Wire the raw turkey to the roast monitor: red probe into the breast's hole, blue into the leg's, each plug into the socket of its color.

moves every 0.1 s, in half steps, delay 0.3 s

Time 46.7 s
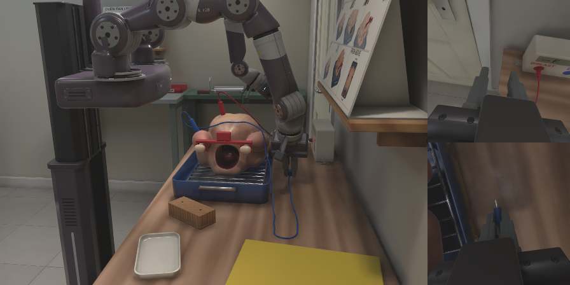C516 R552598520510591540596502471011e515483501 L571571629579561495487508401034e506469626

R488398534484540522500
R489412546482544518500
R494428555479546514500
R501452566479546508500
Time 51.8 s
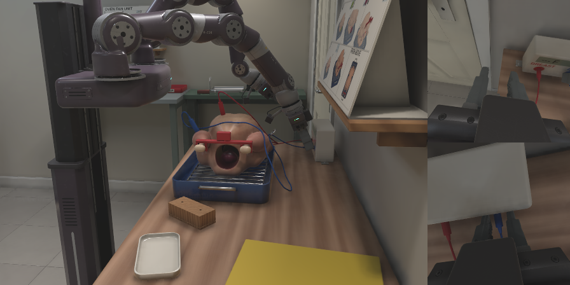C516 R579598574540591494485500401027e509500551 L572572628579561494487508401034e506469625

R492488499500500500504
R486480500
R476472501
R468460504
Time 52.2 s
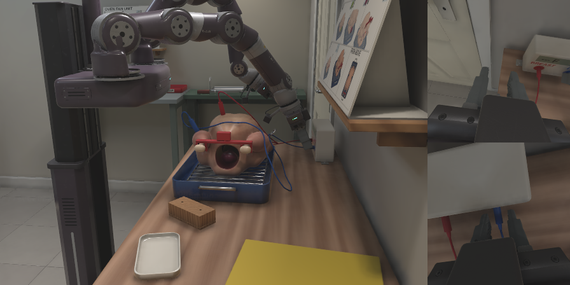C516 R577597574541591494485500401034e508498552 L571571629579561495487508401034e506469626

R462452502
R458444503
R456438505
R456440503
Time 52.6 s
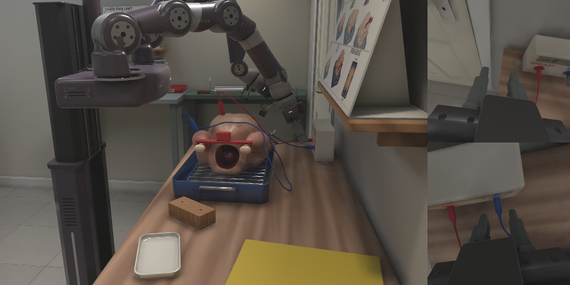C516 R573591575541591494485500401034e507491553 L571571629579561495487508401034e506469626

R460444503500502500500
R470460501
R482474500
R490488499
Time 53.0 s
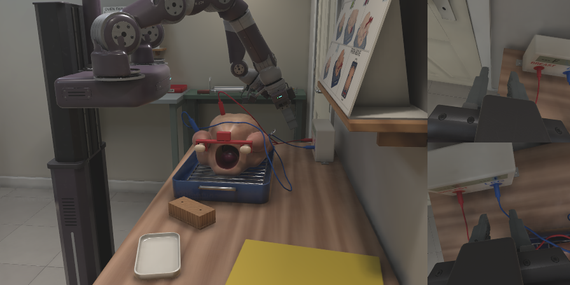C516 R564579576542591494485501401034e502476554 L571571629579561494487508401034e506469626

hold
hold
hold
hold
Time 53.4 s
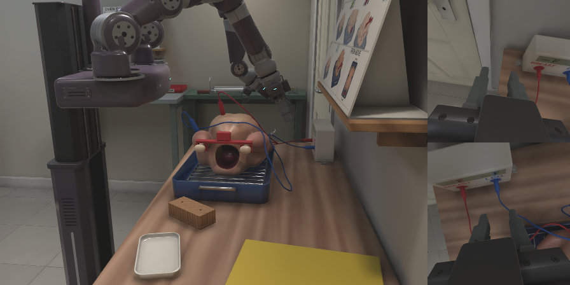C516 R561574577542591494484501401034e499470554 L571571629579561495487508401034e506469626

hold
hold
hold
hold
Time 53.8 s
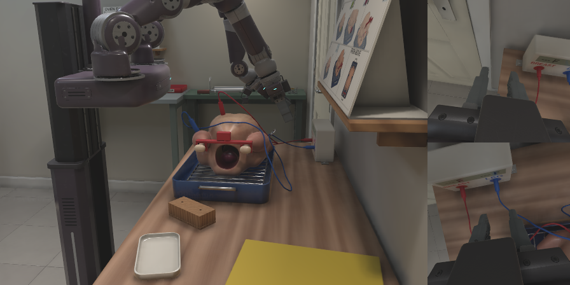C516 R561574577541591494484500401034e499470554 L571571629579561495487508401034e506469626

hold
hold
hold
hold
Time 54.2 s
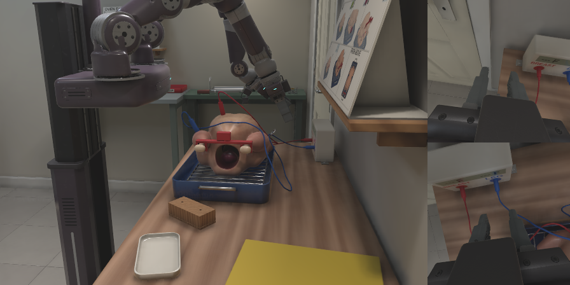C516 R561574577541591494484500401034e499470554 L571571629579561495487508401034e506469626

done
